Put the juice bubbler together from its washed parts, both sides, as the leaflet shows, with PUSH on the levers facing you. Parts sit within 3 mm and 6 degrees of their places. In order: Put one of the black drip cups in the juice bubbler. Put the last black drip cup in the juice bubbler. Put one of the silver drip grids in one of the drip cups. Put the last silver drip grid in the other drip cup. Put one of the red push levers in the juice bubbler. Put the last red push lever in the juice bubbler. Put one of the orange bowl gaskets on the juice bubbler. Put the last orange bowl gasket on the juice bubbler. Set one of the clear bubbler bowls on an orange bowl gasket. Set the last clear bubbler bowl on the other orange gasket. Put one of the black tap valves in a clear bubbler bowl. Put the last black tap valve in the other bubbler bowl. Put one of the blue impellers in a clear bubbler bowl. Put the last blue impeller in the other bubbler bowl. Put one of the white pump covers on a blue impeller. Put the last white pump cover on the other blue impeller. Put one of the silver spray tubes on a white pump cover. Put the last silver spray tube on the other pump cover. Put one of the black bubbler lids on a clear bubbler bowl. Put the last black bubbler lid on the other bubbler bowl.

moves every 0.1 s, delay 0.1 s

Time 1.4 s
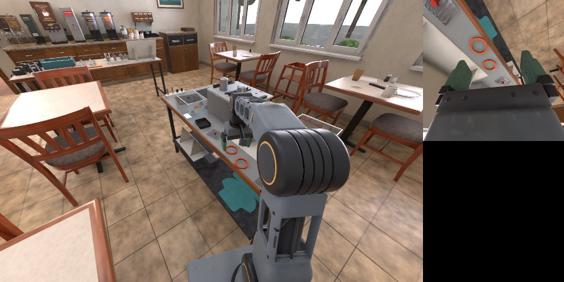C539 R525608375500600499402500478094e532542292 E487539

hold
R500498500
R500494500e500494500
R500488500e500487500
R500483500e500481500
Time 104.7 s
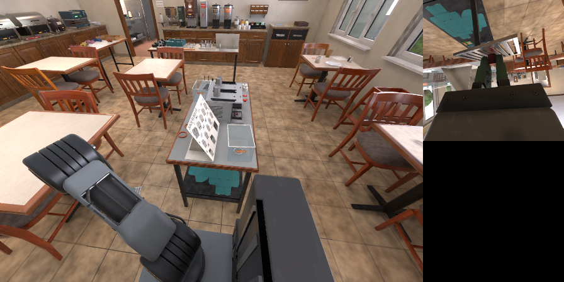C542 R398679352509577564401501512013e424563304 E417543

hold
B499500501
B496500503
B491500508
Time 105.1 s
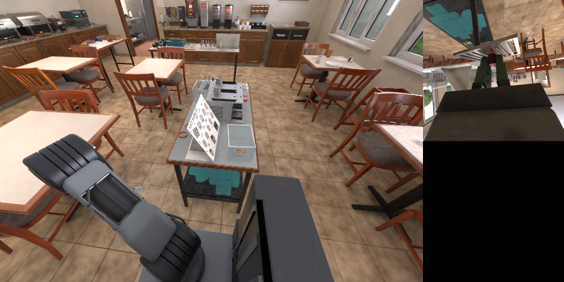C542 R398679352509577564401501512013e424563304 E417543

B485500514
B480500519
B475500522
B469499527
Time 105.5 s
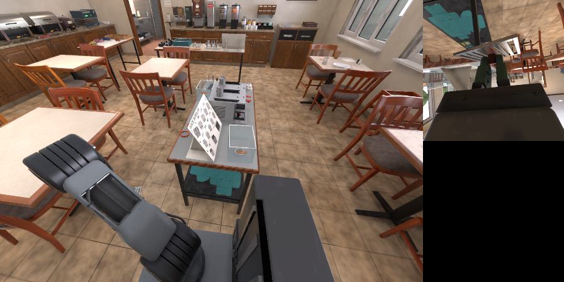C542 R398679352509577564401501512013e424563304 E417543

B465499532
R500499499 B461499537
B456499541
B451498548
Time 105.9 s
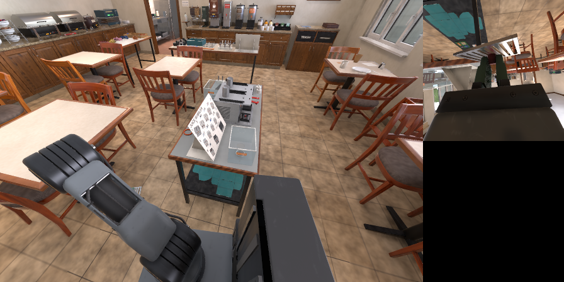C542 R398679352509577564401501512013e426563303 E417543

B448498553
R500500500 B445497556
B441497559
B437497563
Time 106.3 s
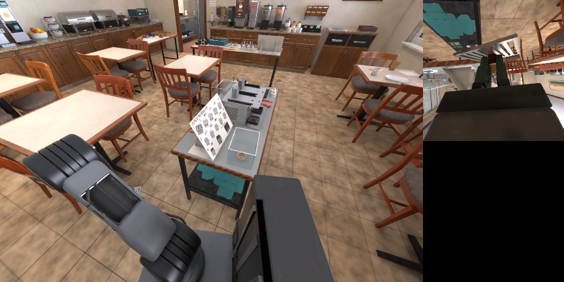C542 R398679352509577564401501512013e427563302 E417543

B434496565
B432496569
B431495570
R500500500 B429495572
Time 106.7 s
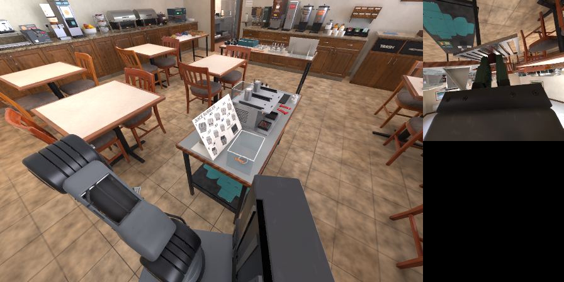C542 R398679352509576564401501512013e427563302 E417543

B427495573
B426495572
B425495574
B425494575
